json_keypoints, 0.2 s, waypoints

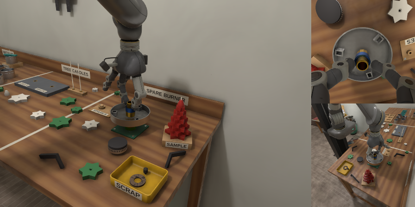R 580 -106 913, 1 0 -100, 27 96 0, 31, tips 0 -28 176, 30 124 157, 0 26 178, -30 122 159. Camera 65 -576 1239, 74 52 -43, 59 -80 5
{"arm": {"points": [579.1, -106.3, 1032.6, 573.1, -130.8, 912.6, 586.7, -81.9, 912.6], "thumb": [0.0, -28.1, 175.9], "index": [30.3, 123.9, 157.3], "middle": [0.0, 25.9, 177.7], "ring": [-30.3, 122.2, 159.3]}}

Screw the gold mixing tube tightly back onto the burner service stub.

{"arm": {"points": [579.1, -106.6, 1032.3, 584.3, -131.6, 912.3, 575.2, -81.3, 912.3], "thumb": [0.0, -28.5, 176.0], "index": [30.3, 124.2, 157.1], "middle": [0.0, 25.4, 177.6], "ring": [-30.3, 124.8, 156.8]}}
